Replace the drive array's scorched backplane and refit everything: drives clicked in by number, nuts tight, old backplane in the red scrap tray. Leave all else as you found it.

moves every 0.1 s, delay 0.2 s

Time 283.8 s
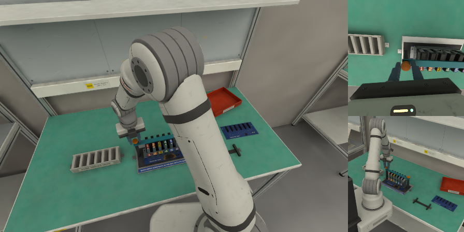C547 R454659358501600500593499536029e496533309

hold
hold
hold
R501500500500496500500
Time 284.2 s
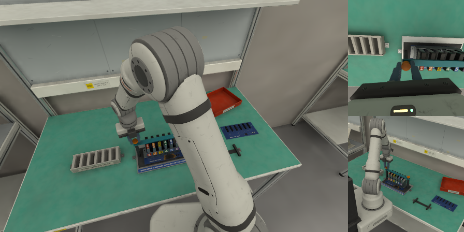C547 R454659358501600500593499536023e496533309

R501500500500477500500
R501500500500457500500
R501499500500447500500
R501499500499445500500
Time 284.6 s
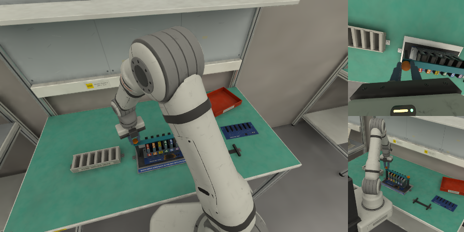C547 R454659358501600500582499557023e497532309

R501499500499445500500
R500499500500445500500
R501499500500445500500
R501499500500445500500
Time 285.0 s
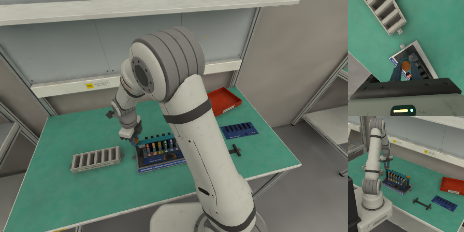C547 R454659358501600500515500599023e497532309

R501499500500445500500
R501499500500445500500
R501499501500445499500
R500499501500445499500
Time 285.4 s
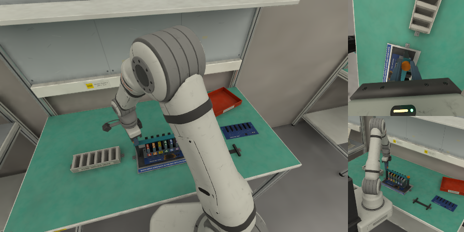C547 R454658358501600500437500578023e497532309

R501499500500445500500
R501499500500445500500
R500499501500446500500
R500500501499449500500
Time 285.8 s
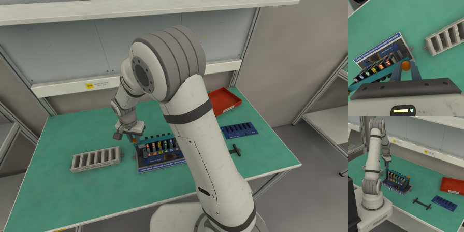C547 R454658357501600500400501506023e497532309

R500500501500468500500
hold
R500499500500498500500
R500499500500500500500
